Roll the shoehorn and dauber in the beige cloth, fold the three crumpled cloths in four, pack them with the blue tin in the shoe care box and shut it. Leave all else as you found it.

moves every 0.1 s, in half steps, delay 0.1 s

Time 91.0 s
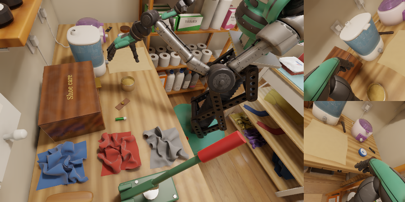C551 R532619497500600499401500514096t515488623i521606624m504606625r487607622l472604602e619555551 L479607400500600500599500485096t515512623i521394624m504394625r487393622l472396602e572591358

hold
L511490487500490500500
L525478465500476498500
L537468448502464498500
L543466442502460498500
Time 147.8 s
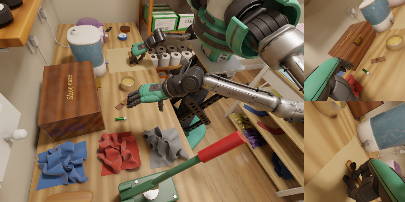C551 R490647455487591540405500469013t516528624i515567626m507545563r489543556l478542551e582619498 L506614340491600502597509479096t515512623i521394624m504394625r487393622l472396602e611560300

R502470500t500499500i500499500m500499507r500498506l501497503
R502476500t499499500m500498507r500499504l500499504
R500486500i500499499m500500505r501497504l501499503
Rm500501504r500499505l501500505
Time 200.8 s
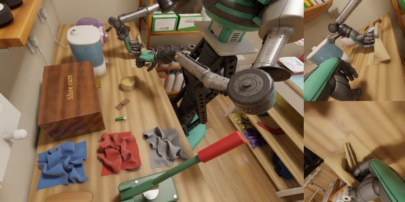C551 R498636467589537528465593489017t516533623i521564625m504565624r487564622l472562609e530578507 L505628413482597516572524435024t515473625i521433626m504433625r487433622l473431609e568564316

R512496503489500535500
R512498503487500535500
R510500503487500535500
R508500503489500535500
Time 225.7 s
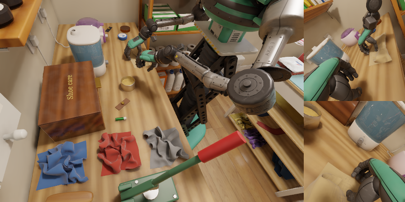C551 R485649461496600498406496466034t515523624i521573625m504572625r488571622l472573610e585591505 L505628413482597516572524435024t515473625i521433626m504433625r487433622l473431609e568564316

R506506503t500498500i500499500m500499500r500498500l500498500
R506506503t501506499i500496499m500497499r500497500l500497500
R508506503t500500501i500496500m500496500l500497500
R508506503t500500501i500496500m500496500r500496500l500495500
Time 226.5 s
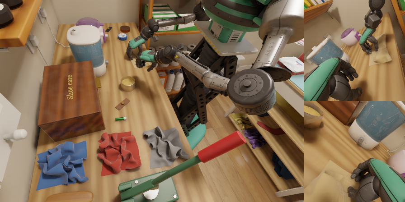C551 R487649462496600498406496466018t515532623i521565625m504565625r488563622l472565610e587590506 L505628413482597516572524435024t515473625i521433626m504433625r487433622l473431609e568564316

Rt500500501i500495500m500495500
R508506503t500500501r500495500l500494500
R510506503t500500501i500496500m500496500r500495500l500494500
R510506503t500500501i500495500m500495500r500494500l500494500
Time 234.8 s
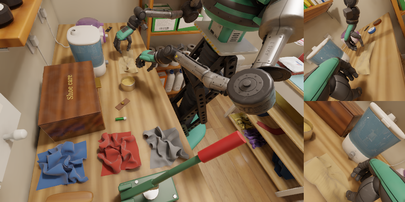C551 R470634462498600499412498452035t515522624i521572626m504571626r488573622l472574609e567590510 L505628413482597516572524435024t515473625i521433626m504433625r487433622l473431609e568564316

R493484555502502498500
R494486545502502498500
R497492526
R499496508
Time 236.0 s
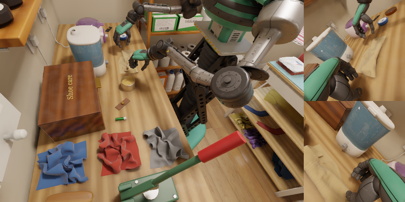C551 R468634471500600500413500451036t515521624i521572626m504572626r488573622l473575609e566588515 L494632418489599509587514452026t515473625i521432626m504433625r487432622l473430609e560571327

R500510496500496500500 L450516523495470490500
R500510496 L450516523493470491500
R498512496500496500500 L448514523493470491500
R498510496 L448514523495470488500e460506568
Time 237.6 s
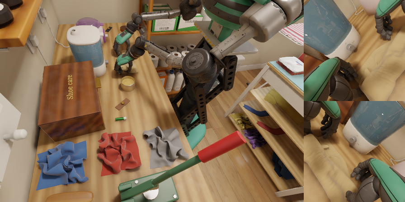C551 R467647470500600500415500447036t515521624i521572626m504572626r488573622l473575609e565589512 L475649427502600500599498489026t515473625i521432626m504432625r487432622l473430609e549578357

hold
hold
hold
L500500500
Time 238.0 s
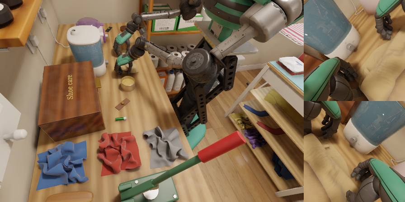C551 R467648470500600500415500447036t514521624i521572626m504572626r488573622l473575609e565589512 L475649426502600500599498489026t515473625i521432626m504432625r487432622l473430609e549578357

Rt501500501
hold
hold
Rt502499500
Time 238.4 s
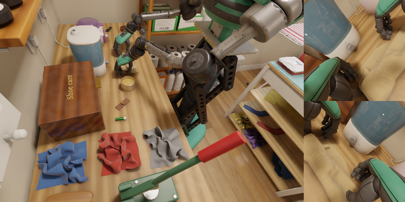C551 R467647470500600500415500447035t514522625i521572626m504572626r488573622l473575609e565589512 L475649426502600500599498489026t515473625i521432626m504432625r487432622l473430609e549578357

hold
hold
R502496500 L500488500
R502486500 L500476500
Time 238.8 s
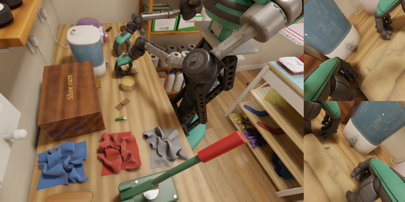C551 R467647470500600500415500447036t515521624i521572626m504572626r488573622l473575609e565589512 L475648426502600500599498489026t515473625i521432626m504432625r487432622l473430609e549578356

R500476500 L500468500
R498474502t499500500 L500472502
R497482510 L497480512
R496494520 L492492521
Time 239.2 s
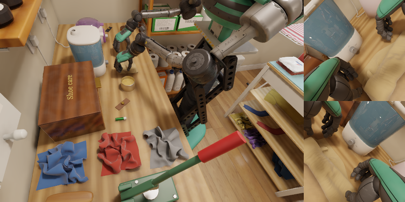C551 R467643470500600500415500447036t515521625i521572626m504572626r488573622l473575609e565588513 L475643427502600500599498489026t515473625i521432626m504432625r487432622l473430609e548577355

R492500525 L491498527
R492502525 L490502525
R496506516 L494506519
R499512506 L499514506e495498511
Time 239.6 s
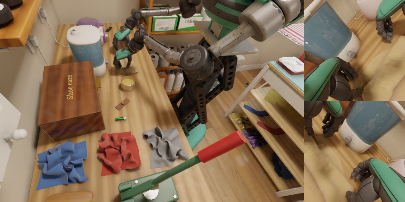C551 R466644475500600500415500447036t515521625i521572626m504572626r488573622l473575609e564587515 L473643432502600500599498489026t515473625i521432626m504432625r487432622l473430609e546577360

R500516498 L502520500
R500516498 L502520498
R502516500 L500520500
R502514500 L500518500
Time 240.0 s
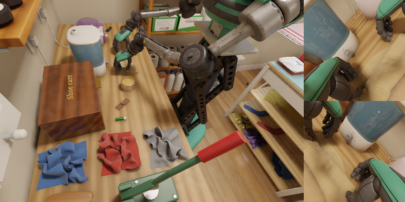C551 R466647475500600500415500447036t515521625i521572626m504572626r488573622l473575609e564588515 L474647432502600500599498489026t515473625i521432626m504432625r487432622l473430609e546577362

R502510500 L500512500
hold
hold
Rt500501500
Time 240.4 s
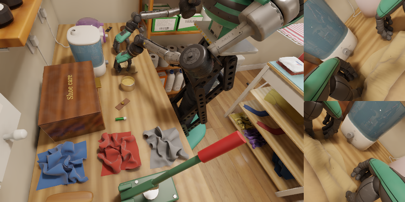C551 R466648475500600500415500447036t515521625i521572626m504572626r488573622l473575609e564588514 L473649432502600500599498489026t515474625i521432626m504432625r487432622l473430609e547578362

hold
R500500500t500503500i499498500m500498500r500495500l500495500 Lt500499500i500502500m500502500r500502500l500501500
Rt500507499i499495499m500497499r500492500l500492500 L500500500
R502500502t500504500i500496500m500496500r500496500l500496500 Lt500497499m500501500r500504500l500505500
Rt500508498i500495499m500497499r500495500l500495500 Lt500492498i500504499m500501499r500506500l500506500
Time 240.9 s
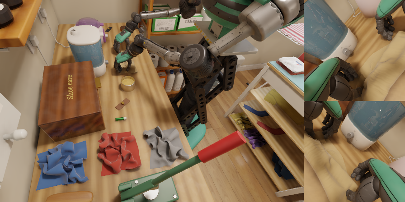C551 R466648475500600500415500447028t515526624i521568625m504569625r488567622l473569609e564588514 L473649432502600500599498489023t515472625i521434626m504434625r487435622l473432609e547578362

R502500502t500500501i500499500m500498500r500499500l500499500 L502500500t500497500i500503500m500502500r500502500l500502500
R502500502t500502500i500498500r500497500l500497500 Lt500496499i500504499m500501500r500504500l500504500
Rt501511497i500494499m500496499r500497500l500497500 Lt501490497i500506498m500503499
R504500502t502523492i500487497m501493498r500496500l500496500 Lt500499500i500502500m500504500r500501500l500501500
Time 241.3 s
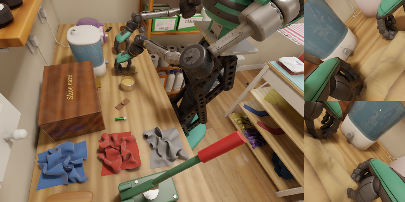C551 R466648475500600500415500447021t515530624i521565625m504567625r488564622l472566609e565588515 L474649432502600500599498489013t515465623i521439624m504436625r487439622l473438609e547578362

Rt503525491i499486496m501492498l500496500 Lt500500502i500502501r500501500l500501500
R502500502m500494498r500497500 Lt499503502m500503501
R502500502t501511496i500492497m500495499r500497500l500497500 L502500500t500501500i501500500m500500501r500504500l500504500
R504500502i500490497m500496500r500496500l500497500 Lt501492497i500505498m500503499r500506500l500506500
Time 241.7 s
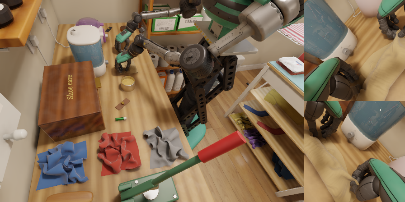C551 R467648476500600500415500447000t516546619i520558624m504558623r488560622l472562609e565588515 L474649432502600500599498489010t515466624i521441625m504440625r487441622l472439609e547578362

R504500502t502511496l500497500 Lt500498500i500503500m500502500r500502500l500502500
Rt502512495i499488496m500496499r500497500l500497500 Lt500498501i500503501m500505500r500506500l500506500
R502500502i499487496m500496499r500497500l500497500 Li500502501r500506500l500506500
Rt502513494m500496499r500497500l500497500 Lt500497501i500505500m500505500
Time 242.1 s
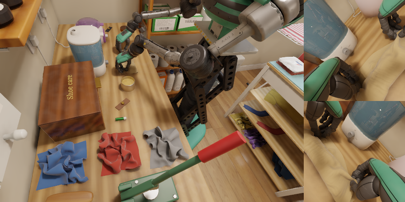C551 R467648476500600500415500447000t516547620i521558624m504556623r488556622l472558609e566587515 L474649432502600500599498489003t515463624i521444626m504444625r487448622l472446610e547578362

Rt502514494i499486495m500496499 Lt500495500i500506500m500505500r500506499l500505500
Rt502515493m500495498r500498500l500498500 Lt500495500i500506500m500505500
Ri500485494r500498500l500498500 Lt500494500i500506499m500505500
Lt500494500m500505500
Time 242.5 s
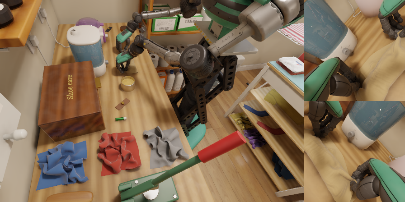C551 R467648476500600500415500447000t516546620i521558625m504555624r488553622l472555609e566587515 L474649432502600500599498489000t515459625i521449626m504450626r487453621l472451610e547578362

Rt502515493 Lt500493499m500501500
Lt502484494i499510496m500505498
Rt501516493 Lt503473489i498516493m501508496
Rr500499500 L502498500t503470486i497518492m501509495r500499501
Rm501495498l500499500 L502490500t503484493i499508496m500499498r499492502l498494501
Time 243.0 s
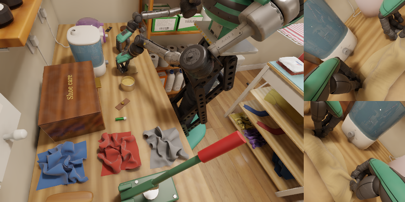C551 R467648476500600500415500447000t517547620i523558625m504555624r488553622l472554609e566587515 L474649432502600500599498489000t514456625i520449626m504452626r487454621l472451610e547578362

Rt501516492i497484494 L504482500t502508499i501490500m499481502r499483502l498484501
L504478498500500502500t501524500i501476500m500478500r500475500l500474500
Rm500494498 L504478498t501524501i500478500m500478500r501481500l501480499
L504478498500500502500t500521501m501487499r502491498
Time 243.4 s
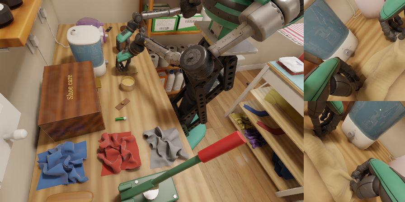C551 R467648476500600500415500447000t516547621i521558625m504555624r488552622l472554609e566587515 L475646432501600500599499489018t515467624i522434626m504434626r486433623l471431611e547578360

Rr500499500l500499500 L504478500t500511500r501493499l501494499
Rt502517492i499483494 L508488497m500497500
L510496495l501497500
L514502495
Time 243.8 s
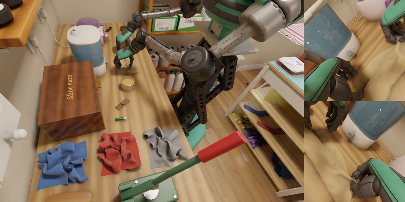C551 R467648476500600500415500447000t516546621i521557626m504554624r488551622l472553609e566587515 L476642431500600500599500489043t515482625i522424626m504424626r488424622l472422609e548577358

Rt502518491i499483493m501494497r500499500l500499500 L512502497
R500500500 L508510499
L504518500
L502524500
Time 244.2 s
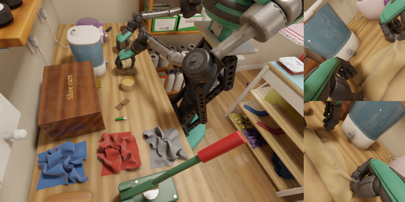C551 R467648476500600500415500447000t516546621i521557626m504554624r488550622l472552609e566587515 L478644431501600500599499489044t515483625i522424626m504424626r488423622l472421609e549578357

L500522500
L500522500e499500506
L500520500
L500514500
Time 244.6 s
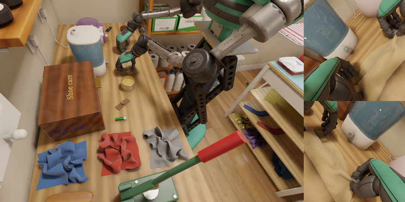C551 R467648476500600500415500447000t516546621i521557626m504554624r488550622l472552609e566587515 L478648431501600500599499489044t515483625i522424626m504424626r488423622l472421609e549579359

L500506500
hold
Lt500498500i499502500r500503500l500502500
Lt500497500i499502499m500503500r500502500
Lt500496500i500504499r500502500
Lt500494499i500505499m500502499r500506500l500506500
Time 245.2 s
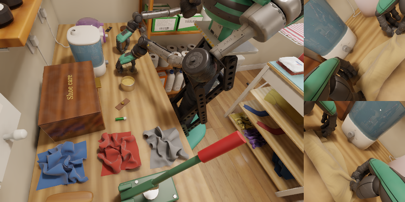C551 R467648476500600500415500447000t516546621i521557626m504554624r488550622l472552609e566587515 L478649431500600500599500489041t515482625i521426625m504425625r488425622l472423609e549579359

L498502498t501483497i500509499m500503499l500507500
Lt502475493i500513497m500506498r500506500
Lt502481495i500510498r500504500l500504500
Lt500494499m500504500r500505500l500504500
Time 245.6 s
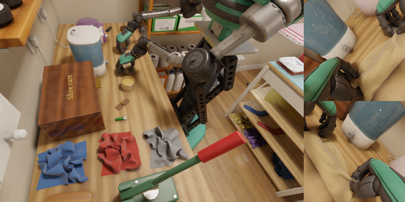C551 R467648476500600500415500447000t516546621i521557626m504554624r488550622l472552609e566587515 L477650431501600500599499489013t516462620i521438623m504430624r488432622l472429609e549579359

Lt499504502i500500501m500502501r500504500l500505500
Lt499507503i500498501r500504500l500505500
L500500500t499506502r500503500
Lt500505502i500499501m500501500r500503500l500503500
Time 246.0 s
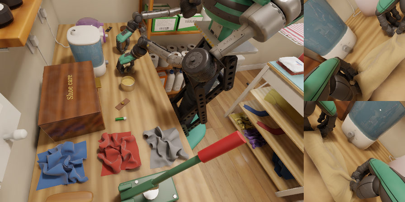C551 R467648476500600500415500447000t516546621i521557626m504554624r488550622l472552609e566587515 L477650431501600500599499489013t516464622i521439624m504433624r488437622l472435610e549579359

L498500500t500499500i500502500m500502500
Lt501494499i500504500m500503500
Lt501486496i500508498m500505499r500501500l500501500
Lt502483494i499509497m500506499r500502500l500502500
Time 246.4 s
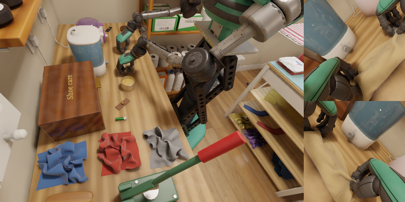C551 R467648476500600500415500447000t516546621i521557626m504554624r488550622l472552609e566587515 L477650431501600500599499489006t516460621i521442624m504436624r488439622l472438610e549579359

L498500500t502483493i499510496m500507498r500503500l500503500
Lr500503500
Lt502485494i500511497m500505499l500502500
Lt502485493r500502500l500502500
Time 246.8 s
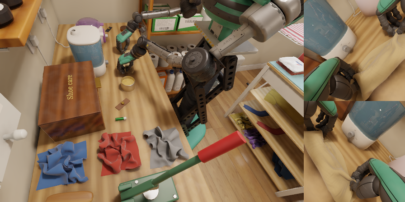C551 R467648476500600500415500447000t516546621i521557626m504554624r488550622l472552609e566587515 L477650431501600500599499489000t516456621i521443624m504441623r488442622l472441610e549579359

Lt502484493i500512496m501505499r500502500
L498500500t502483492i499514495m501505498r500503500l500503500
Lm501505499
Lr500502500
Li499514495m500504499l500501500
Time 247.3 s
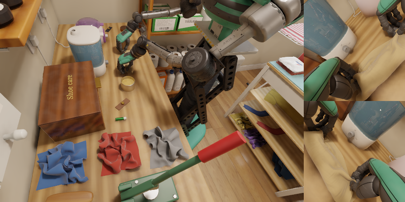C551 R467648476500600500415500447000t516546621i521557626m504554624r488550622l472552609e566587515 L477650431501600500599500489000t516456621i521443625m505444623r488446622l472444610e549579359

Lt502482492i499515495r500502500l500501500
Lm500504499
Lt503481491i498515494l500502500
Lt503480491i498516494m500505498r500501500
Lm500505498r500501500
hold
Lm500505498r500501500l500501500
R500498500 L502500500t503479490i499517493r500501500
R502490500 L504492500
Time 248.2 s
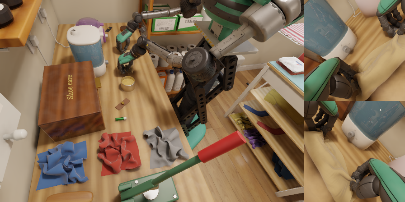C551 R467648476500600500415500447000t516546621i521557626m504554624r488550622l472552609e566587515 L477649431500600500599500489000t515456622i521444626m504445624r488449622l472447610e549579359

R502482502 L508482501
R504474502e508500501 L510474501m501505498r500501500l500501500
R504474502 L510472501
R504474500 L510472501
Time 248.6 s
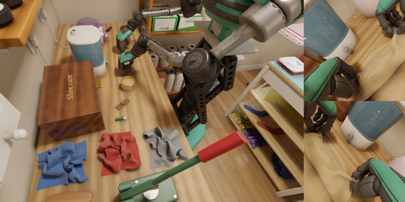C551 R468645476500600500415500447000t516546621i521557626m504554624r488550622l472552609e567587516 L478646431501600500599500489000t515456622i522444626m504446624r488450622l472448610e549578357

R504476502 L510474501
L506482499
hold
R500498500
